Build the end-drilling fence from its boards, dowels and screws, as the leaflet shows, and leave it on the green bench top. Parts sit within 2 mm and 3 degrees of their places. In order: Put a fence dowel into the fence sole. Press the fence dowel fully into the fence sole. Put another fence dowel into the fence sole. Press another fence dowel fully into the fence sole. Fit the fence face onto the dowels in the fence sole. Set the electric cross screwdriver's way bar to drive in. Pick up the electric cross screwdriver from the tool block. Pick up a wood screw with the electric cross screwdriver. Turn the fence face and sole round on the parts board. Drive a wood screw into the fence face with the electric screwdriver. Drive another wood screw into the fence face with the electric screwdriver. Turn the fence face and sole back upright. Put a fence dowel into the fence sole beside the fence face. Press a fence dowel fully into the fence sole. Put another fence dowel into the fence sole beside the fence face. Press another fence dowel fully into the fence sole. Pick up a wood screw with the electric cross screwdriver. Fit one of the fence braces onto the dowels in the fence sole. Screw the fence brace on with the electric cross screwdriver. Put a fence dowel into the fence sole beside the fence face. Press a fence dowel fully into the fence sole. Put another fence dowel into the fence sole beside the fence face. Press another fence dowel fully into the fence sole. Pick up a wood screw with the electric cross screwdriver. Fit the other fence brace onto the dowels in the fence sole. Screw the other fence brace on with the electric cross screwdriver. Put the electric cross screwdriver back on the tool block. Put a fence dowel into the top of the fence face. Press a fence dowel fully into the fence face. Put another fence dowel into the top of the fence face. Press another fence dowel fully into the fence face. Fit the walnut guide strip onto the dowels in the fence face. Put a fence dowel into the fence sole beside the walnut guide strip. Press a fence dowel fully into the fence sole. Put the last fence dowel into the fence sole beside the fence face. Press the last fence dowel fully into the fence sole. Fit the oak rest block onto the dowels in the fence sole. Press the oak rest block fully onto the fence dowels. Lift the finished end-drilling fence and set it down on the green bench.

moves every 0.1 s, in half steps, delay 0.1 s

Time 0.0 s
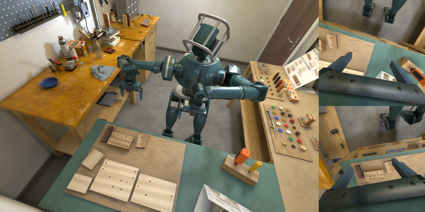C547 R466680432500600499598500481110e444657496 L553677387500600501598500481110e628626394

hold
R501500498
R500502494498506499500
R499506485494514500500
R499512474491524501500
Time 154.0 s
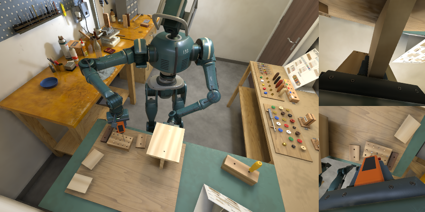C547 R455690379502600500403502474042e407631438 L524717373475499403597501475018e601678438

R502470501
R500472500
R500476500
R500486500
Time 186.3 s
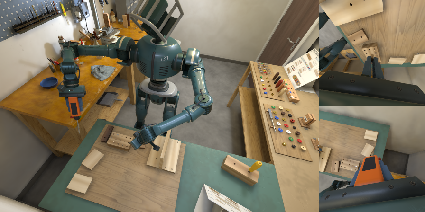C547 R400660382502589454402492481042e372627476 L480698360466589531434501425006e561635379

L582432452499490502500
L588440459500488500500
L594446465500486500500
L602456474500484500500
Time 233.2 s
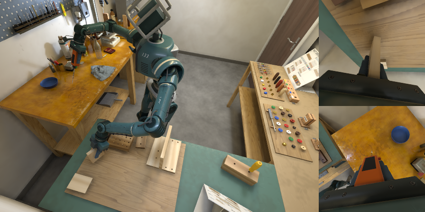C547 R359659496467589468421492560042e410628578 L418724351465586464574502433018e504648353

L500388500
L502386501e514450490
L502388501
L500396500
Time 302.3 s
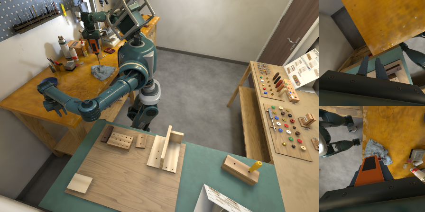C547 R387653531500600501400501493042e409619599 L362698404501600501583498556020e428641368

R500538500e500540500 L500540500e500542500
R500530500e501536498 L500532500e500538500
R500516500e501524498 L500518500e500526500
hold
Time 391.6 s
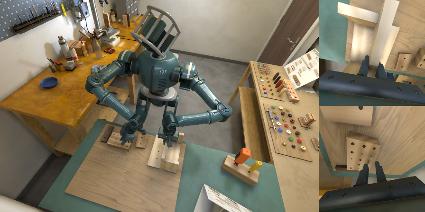C547 R454721373456589488527500404020e419642415 L523713367499600499403499524018e595660388

R498524499501500498500
R501528498501500498500
R498526499501500498500
R498524499
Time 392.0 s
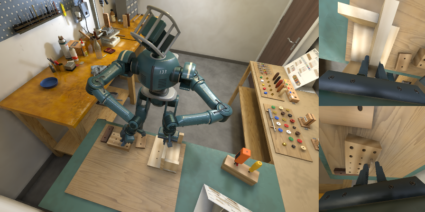C547 R454726372457590488526500404020e419645415 L523713367499600499403499524018e595660388

R500518500
R500512500
R500506500
hold
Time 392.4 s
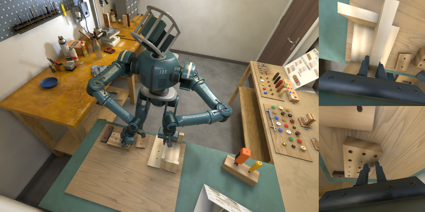C547 R453729372457590488526500404020e420647414 L523713367499600499403499524018e595660388

hold
hold
R500500500500500500480
hold
hold
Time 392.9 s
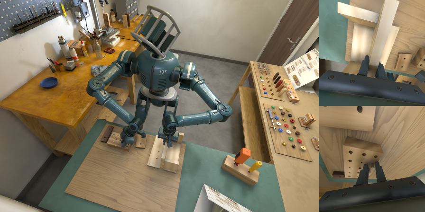C547 R454729372457590488526500404015e420647414 L523713367499600499403499524018e595660388

R499500497
hold
hold
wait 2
R500490500
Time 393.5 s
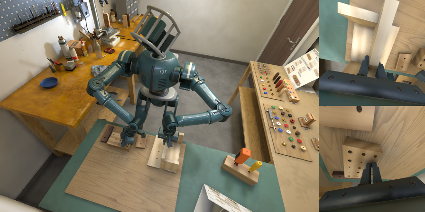C547 R454729372457590488526500404006e420647414 L523713367499600499403499524018e595660388

R500478500501500498500
R508466501501502492500
R523460502500506483500
R544468504501510468500
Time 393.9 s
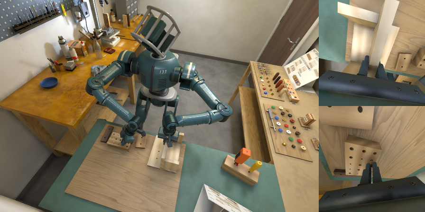C547 R454725372459591489526500403006e419645415 L523713367499600499403499524018e595660388

R561480504503512454500
R568490507501514447500
R573494506502514445500
R574498507502514445500e466530517
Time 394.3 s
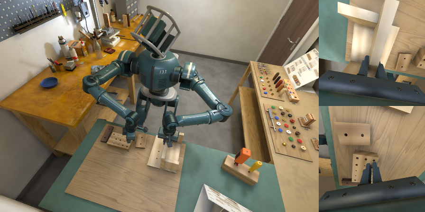C547 R466720374488599491517493402006e412646418 L523713367499600499403499524018e595660388

R573500504502514445500e471536515
R573500504502514445500e473544515
R573500506500514444500
R573502506500514444500
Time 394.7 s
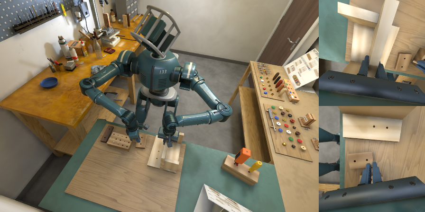C547 R482719375527596491503490401006e406654421 L523713367499600499403499524018e595660388

R573500504500514444500
R573502506502514445500
R569504505502514445500
R567512504502512445500
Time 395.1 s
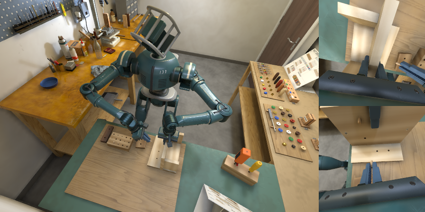C547 R498719376562577487489492401006e402667425 L523713367499600499403499524018e595660388

R562516504500512449500
R548518503500510461500
R532518501499508474500
R515512499501504487500
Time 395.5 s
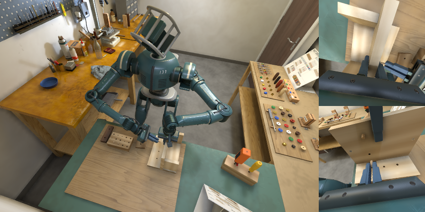C547 R511722376584551481479498402006e404685430 L523713367499600499403499524018e595660388

hold
R500500500500500500500
hold
hold
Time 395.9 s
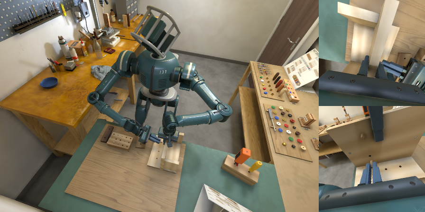C547 R513724376586546479477500403006e405689432 L523713367499600499403499524018e595660388

hold
hold
R504502500
R511502500499500497500
R517502500
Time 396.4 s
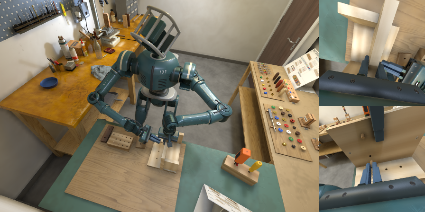C547 R514724376586546479477500403006e406689432 L523713367499600499403499524018e595660388

R520500499
R519500496
R515500493
R515500495
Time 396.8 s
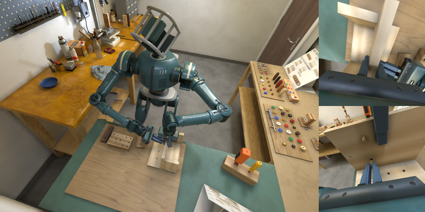C547 R518724376587545479477499403006e408689430 L523713367499600499403499524018e595660388

R512500496
R510502497
R507502498
R507500498
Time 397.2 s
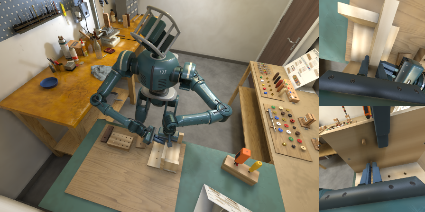C547 R520724375587545479477499403006e410689429 L523713367499600499403499524018e595660388

R507500498
hold
hold
R503500499498500499514
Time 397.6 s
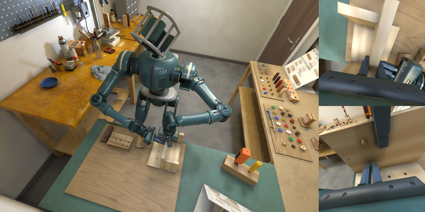C547 R520724375587545479477499403006e411689428 L523713367499600499403499523018e595660388

R498500499499500497500
R494504500500500496500
R487504501499500491500
R483504506496500483500
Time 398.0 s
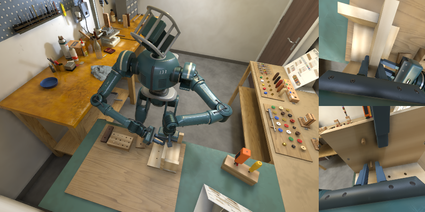C547 R520724375588543479477499403020e410690429 L523713367499600499403499523018e595660388

R481506512494500476500
R485504516494500472500
R496502516495502474500
R508502512496502481500
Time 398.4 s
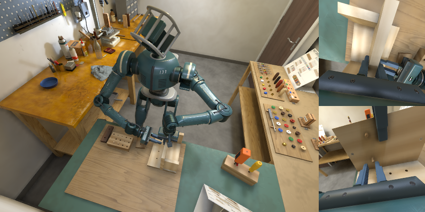C547 R516725378594526477477499403020e409703440 L523713367499600499403499523018e595660388

R519500507496500488500
R526500499
R530500494499500497500
R534500494
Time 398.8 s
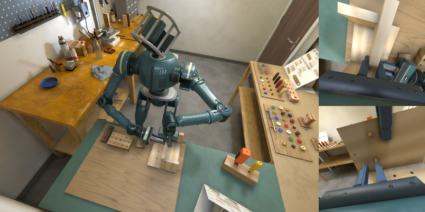C547 R519725379595518476476499403020e413709445 L523713367499600499403499524018e595660388

R537500493
R532500495
R527500497
hold
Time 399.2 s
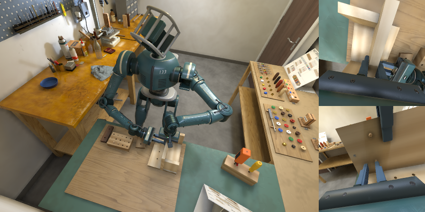C547 R522725378595518475475499403020e415710444 L524713366499600499403500525018e596660388

hold
R526500499
R524500498
R515500501
R503500503
R482500508 L489506507
R463500514
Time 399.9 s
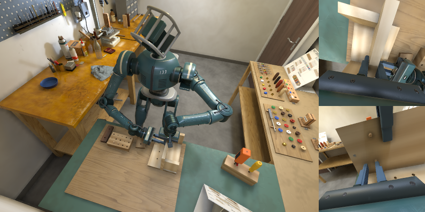C547 R521725378595517475475499403020e415710444 L523713366499600499403499524018e596660388

R457502512
R467502507
R484500503
hold
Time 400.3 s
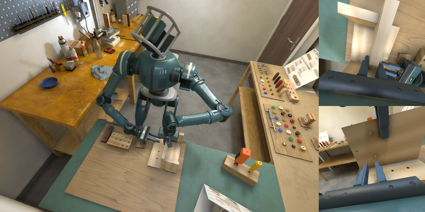C547 R514725381595518476476499403020e410710449 L523713367499600499403499523018e595660388

hold
L497504501500500500526
L499502502
L502498501
L504488500
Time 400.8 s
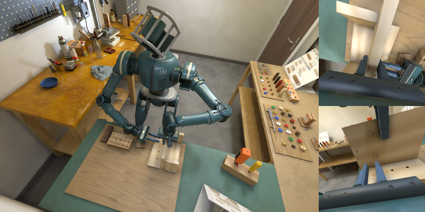C547 R513725381595518476476499403020e410710449 L522713367499600499403499524030e595660388

L502470501
R498498499 L500452500
R498486499 L500436500
R500466500 L500424500
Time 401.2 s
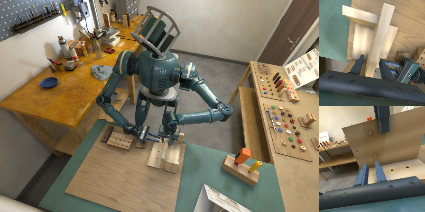C547 R513725381595518476476499403020e410710449 L523707367499600499403499523044e596658388

R500434500 L500416500
R498408499 L500414500
R498392499e464426459 L500430500e493462497
R500386500e468418456 L500450500e496462500
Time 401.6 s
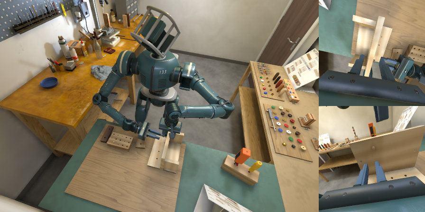C547 R513712381595518476476499403020e405702444 L523690367499600499403499523044e594651387

R501388498e474420460 L500474500
R501394498e480426467
R501416498e486440475 L500500500
R500444500e493460485
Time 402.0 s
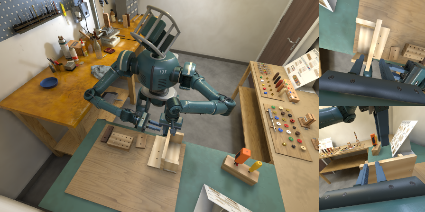C547 R513688381595518476476499403020e399685436 L523683367499600499403499523044e594646387

R500472500e496482494
R500490500501500498500e501496498
hold
R500500500
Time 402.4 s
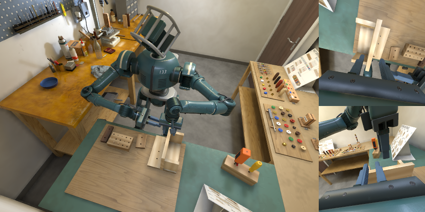C547 R513680381595518476476499403020e397679434 L523683367499600499403499523044e594646387

hold
B500500495
B500500485
B500500473
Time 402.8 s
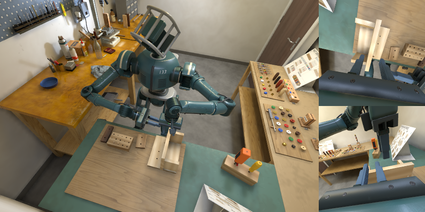C547 R512680381595518475475499403020e397679434 L522683367499600499403499524044e593646387

B500500462
B500500452
B500500443
B500500436
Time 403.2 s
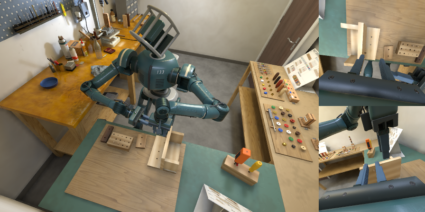C547 R500680381591518464463499407020e393679446 L508683366499600499407499536044e583646378

B500500430
B500500426
B500500422
B499500420
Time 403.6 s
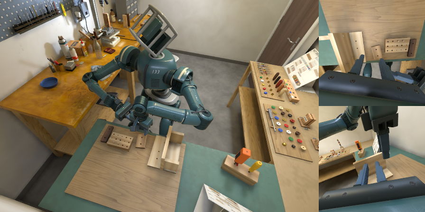C547 R478680385582518445444499417020e387679470 L482683368499600500417499555044e559646365

B499500421
B500501423
B500501427
B500500432
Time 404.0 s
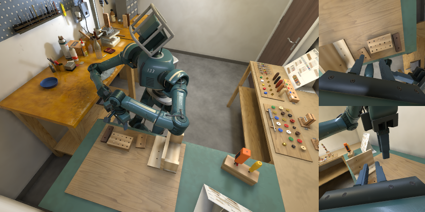C547 R456680394567518427426499432020e388679499 L456683377499600500432500573044e530646356

B500500439
B500500446
B500500455
B500500465
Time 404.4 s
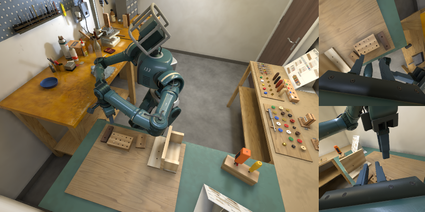C547 R441680405553518417416499446020e393679521 L438683388499600500446500584044e506646354

B500500476
B500500487
hold
hold
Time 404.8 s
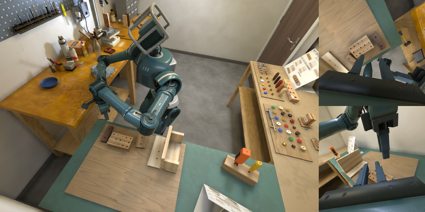C547 R436680409547518414412499452020e396679530 L432683392499600500451500587044e496646354

hold
hold
hold
R486494514504506500500 L500500500500500500520
R469488531511512500500
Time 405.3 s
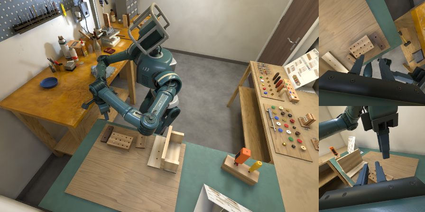C547 R436680409547518414412499452020e396679530 L433683392499600500451499587044e496646354

R447484555519520501500
R430488572525528501500
R419490583528532500500
R418496587530532499500
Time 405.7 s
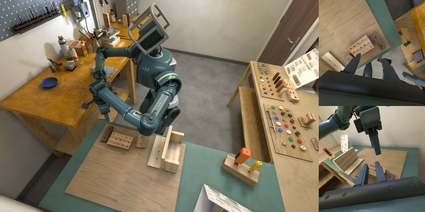C547 R426678420534529411406504465020e394664543 L433683392499600500451499587064e496646354

R417500588530534499500 L499504502498506499500
R417502590532534501500 L499508504497516497500
R415504590532534501500 L497516507496532494500
R415506590530534499500e535472560 L496524511495544492500e482486508
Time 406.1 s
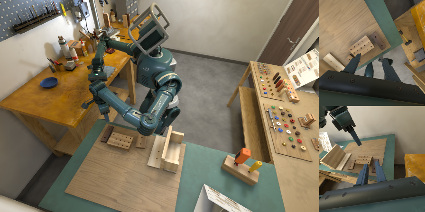C547 R408677439512549413401509492020e400652562 L433684393500600499456501590064e495646354

R416508592530534499500 L496528511493552491500e479484511
R418508593532532501500 L493528512493556491500
R417510595532532501500 L493532512493556489500
R415510594532534499500 L494532511493556489500
